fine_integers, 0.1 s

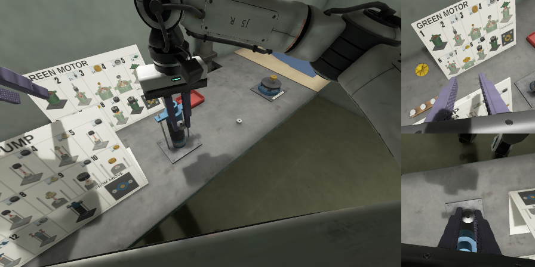R 416 -1 224, 0 0 -100, -21 98 0, 24. L 455 314 332, 56 9 -82, 15 -99 0, 43. Base. Camera 143 -12 527, 60 -10 -79, -16 -99 0
41640,-114,22360,3342,-31194,-37,2400,45477,31419,33236,-29458,-2143,-9237,4328,0,0,0

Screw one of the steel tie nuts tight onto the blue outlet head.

45471,-227,25460,4699,-31017,-34,29,45526,31428,33261,-29460,-2150,-9245,4328,5,2,-3
